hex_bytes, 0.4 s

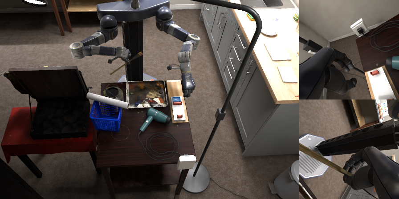R -132 1332 1368, 40 91 9, -36 6 93, 7, tips 14 36 124, 24 57 125, 7 60 125, -10 43 57, -21 40 53. L 254 1264 1019, 2 100 -3, -26 3 97, 21, tips 15 -29 124, 23 -65 125, 6 -65 125, -10 -41 66, -21 -39 59. Base. Camera 1505, 2 79 61, 100 -2 0

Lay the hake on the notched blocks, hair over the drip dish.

7EA7F480A7FD807801FFF8008008008008008008008008008008008008008008007E47F680C800800800C78800800800800800800800800800800800800800800800866B459F5
